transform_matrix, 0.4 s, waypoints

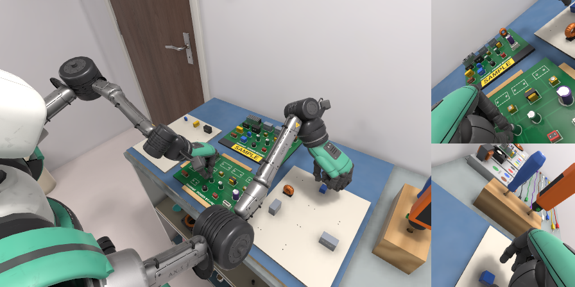R 664 -351 67, -1 0 -100, -1 -100 0, 21, tips 15 21 124, 15 71 125, 7 44 74, -10 40 66, -21 39 59. L 489 -66 58, 2 -2 -100, -100 -1 -2, 0, tips 14 -36 125, 18 -47 124, 6 -43 74, -10 -40 66, -21 -39 60. Base. Camera 216 -425 551, 51 57 -64, 69 -72 -10
right matrix: 1.000 -0.012 -0.011 0.664 -0.012 -1.000 0.005 -0.351 -0.011 -0.005 -1.000 0.067; gripper: 0.021; thumb: 0.015 0.021 0.124; index: 0.015 0.071 0.125; middle: 0.007 0.044 0.074; ring: -0.010 0.040 0.066; little: -0.021 0.039 0.059
left matrix: 0.009 -1.000 0.016 0.489 -1.000 -0.009 -0.017 -0.066 0.018 -0.016 -1.000 0.058; gripper: 0.000; thumb: 0.014 -0.036 0.125; index: 0.018 -0.047 0.124; middle: 0.006 -0.043 0.074; ring: -0.010 -0.040 0.066; little: -0.021 -0.039 0.060
base: 0.000 0.000 0.000

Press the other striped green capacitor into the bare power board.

right matrix: 1.000 -0.012 -0.013 0.666 -0.012 -1.000 0.005 -0.351 -0.013 -0.005 -1.000 0.066; thumb: 0.015 0.022 0.124; ring: -0.010 0.040 0.065
left matrix: 0.006 -1.000 -0.005 0.485 -1.000 -0.006 -0.005 -0.065 0.005 0.005 -1.000 0.039; thumb: 0.015 -0.043 0.123; index: 0.018 -0.050 0.124; middle: 0.006 -0.043 0.071; ring: -0.010 -0.040 0.063; little: -0.021 -0.040 0.057
